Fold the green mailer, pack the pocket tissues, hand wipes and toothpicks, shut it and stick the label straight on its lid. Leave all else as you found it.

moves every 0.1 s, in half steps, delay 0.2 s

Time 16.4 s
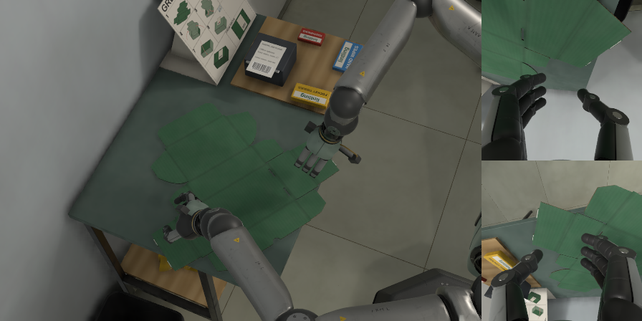C560 R532869470480596518447505415062t500460645i523539646m500539647r477539647e589768508 L445865426448573545441507419050t500535645i523467647m500467647r477467647e517788330

R468496588512512501500 L460520528494506525500
R467498585510512503500 L475538517497504515500e504528542
R475514564507508500500 L491554506500502507500
R487536538504504501500 L499556502
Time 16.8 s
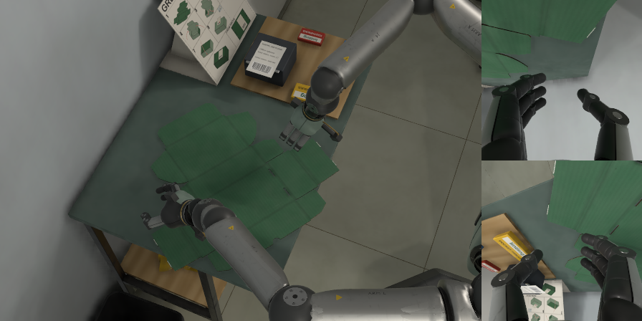C560 R524868490483595527440512421062t500460645i523539646m500539647r477539647e590768509 L433867434435563543437488423050t500535645i523467647m500467647r477467647e516792341

R494552515 L504538498
R499556504e481532489 L502510497
R503538500502500501500e486520489
Re492510494
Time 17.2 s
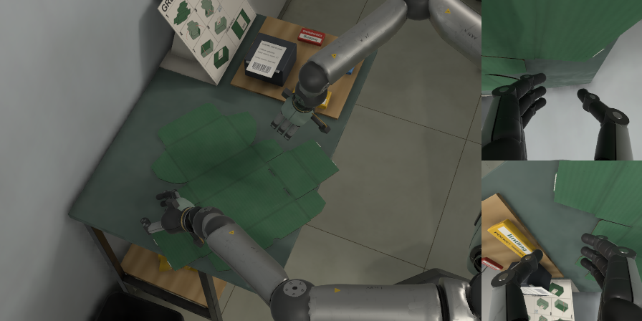C560 R519875500483594531437514424062t500460645i523539646m500539647r477539647e588773509 L431878435434561544437486424050t500535645i523467647m500467647r477467647e517799346

L503496500
hold
hold
hold
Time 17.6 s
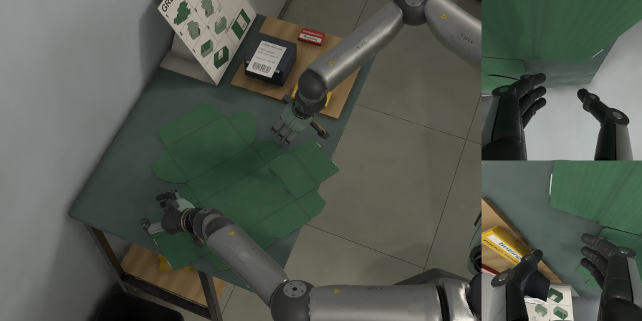C560 R519880500483593531437514424062t500460645i523539646m500539647r477539647e587775508 L431878435434561544437486424050t500535645i523467647m500467647r477467647e517799345

R503500500 L503500500
R503504500 L503502500
R503506500 L501504498
R501506498 L501506498
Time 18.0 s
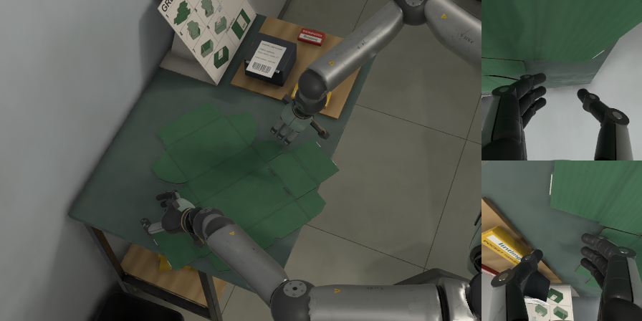C560 R519881500483593531437514424062t500460645i523539646m500539647r477539647e587775509 L431878435434561544437486424050t500535645i523467647m500467647r477467647e517799345

R501506498 L504508498
R503506500 L504508498
R503506500 L503506500
R503506500 L503504500
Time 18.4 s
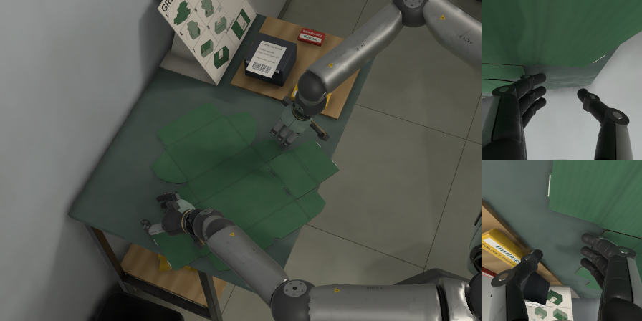C560 R519883500483593531437514424062t500460645i523539646m500539647r477539647e587776508 L431880435434561544437486424050t500535645i523467647m500467647r477467647e517800346

R501506498 L503504500
R503498500 L501496498
Ri500501501
hold
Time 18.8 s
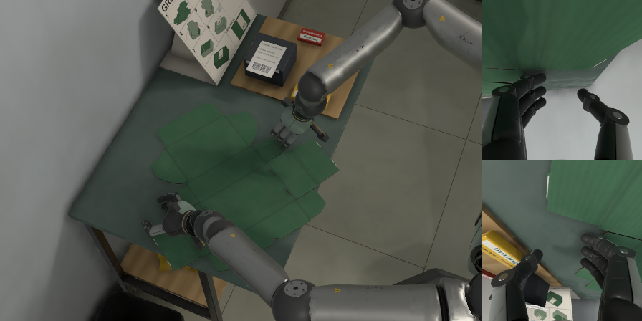C560 R519883500483593531437514424062t500460645i523538646m500539647r477539647e587777508 L431881435434561544437486424050t500535645i523467646m500467647r477467647e518801346

hold
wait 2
L503498500
L503502500
L503506500
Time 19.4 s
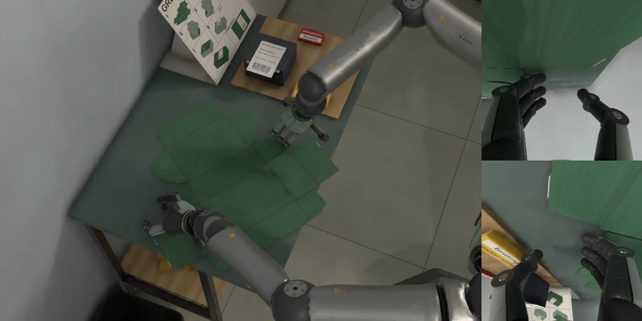C560 R519883500483593531437514424062t500460645i523539647m500539647r477539647e587777508 L431881435434561544437486424050t500535645i523467646m500467647r477467647e517801346

L503498500
hold
hold
Ri500501500
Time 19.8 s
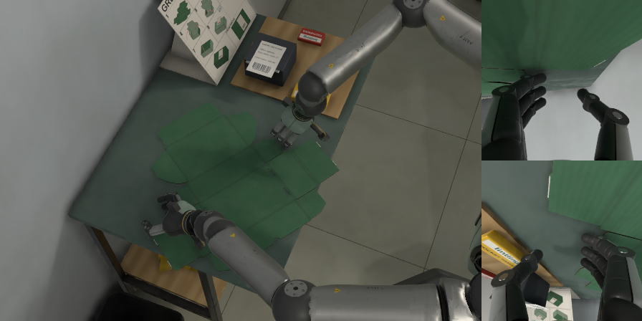C560 R519883500483593531437514424062t500460645i523539647m500539647r477539647e587777508 L431881435434561544437486424050t500535645i523467646m500467647r477467647e518801346

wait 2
L502498497
R506500492498502499500 L506498489
R512502484496502495500 L511500478498500499500
R510504483496498495500 L523500462495496496500
R507502488498494496500 L534500451492492491500i500499501
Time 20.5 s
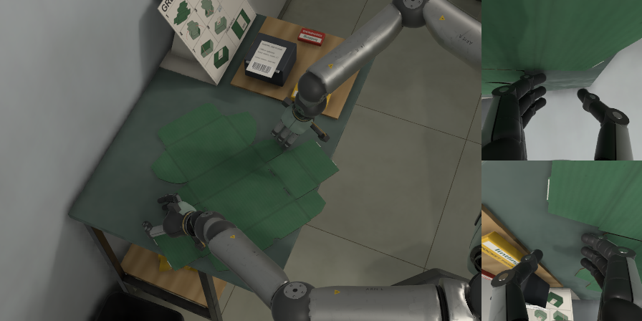C560 R520883499484594530436514424062t500460645i523539646m500539647r477539647e587777508 L432881434434561544437486424050t500535645i523467646m500467647r477467647e517801345

R504502491498492499500 L538500446489490487500
R501502496500490500500i500502501 L538500448489488484500
R501502498500490500500i500503501 L540502452487488483500
R501502498501490498500 L542502456486488485500e499482492
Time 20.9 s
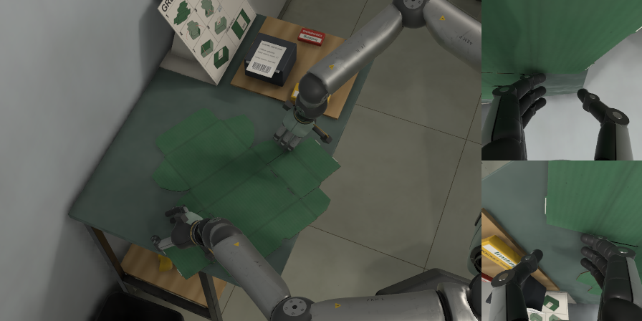C560 R521884496485595528440513421062t500460645i523538646m500539647r477539647e587777508 L439881424436568536440486421050t500535645i523467647m500467647r477467647e517797337

R501502498501490498500 L542502456487488483500e499484494
R501502498500490500500 L544502458487488483500e500488497
R501502498500492500500i500504501 L545502459487488483500e498486499
R501502498501492498500 L547502460487488481500
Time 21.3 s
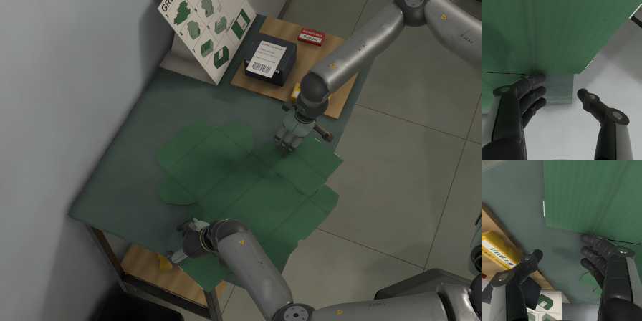C560 R520883496483595527446514417062t500460645i523538647m500539647r477539647e587777509 L447881414442578525446486417050t500535645i523467647m500467647r477467647e517793332

R501502498500490497500 L547504460487488481500i500500499
R501502498500490497500 L547504463489488482500
R501502498500490500500 L551502465489488482500
R502504497500490500500i500504500 L551502468489488482500i500498500
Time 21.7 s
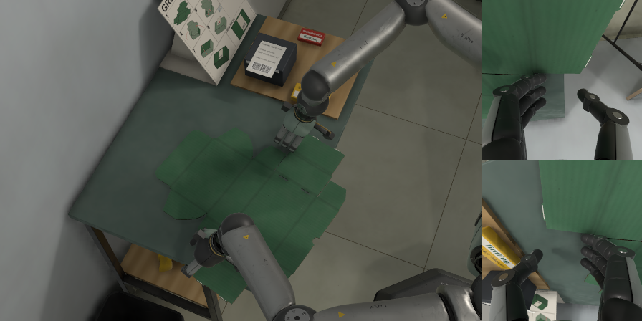C560 R520883496482595525451513414062t500460645i523539647m500539647r477539647e588776510 L457882405452587513451486414050t500535645i523468646m500467647r477467647e517790331

R502504497501490498500 L553502469489488482500i500498501
R504502498501492498500 L551502471490488483500
R507502498501494498500 L549500474492490484500
R511504496500494497500 L544500478492492487500i500498501
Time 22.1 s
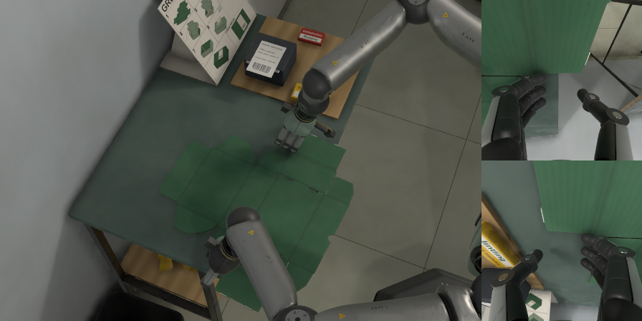C560 R520884495481595523457514411062t500460645i523539647m500539647r477539647e589776510 L469883398463593503457486411050t500535645i523468646m500467647r477467647e517789330

R511504496 L526500489
L510500497
hold
hold
